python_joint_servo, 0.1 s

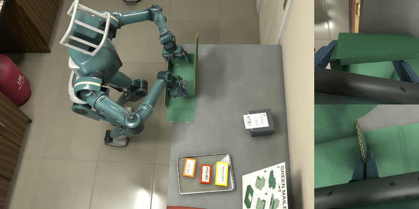R joints 99 38 -99 109 -112 76 -105, 522 -129 855, 47 0 -88, 1 -100 1, 3. L joints 71 29 -63 108 66 -103 152, 468 86 851, 26 -6 -96, 96 -12 26, 110. Torso joints 252. Base. Camera 655 -1035 2591, -15 43 -89, 99 9 -12
right.servo_j([1.734, 0.658, -1.735, 1.898, -1.947, 1.321, -1.840])
right.gripper.move(0.003)
left.servo_j([1.243, 0.503, -1.100, 1.891, 1.147, -1.801, 2.659])
left.gripper.move(0.110)
torso.move(0.252)
base.move(0.000, 0.000, 0.000)

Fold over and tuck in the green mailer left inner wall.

right.servo_j([1.713, 0.649, -1.751, 1.889, -1.946, 1.309, -1.850])
right.gripper.move(0.004)
left.servo_j([1.301, 0.545, -1.151, 1.832, 1.268, -1.787, 2.330])
base.move(0.000, 0.000, 0.001)
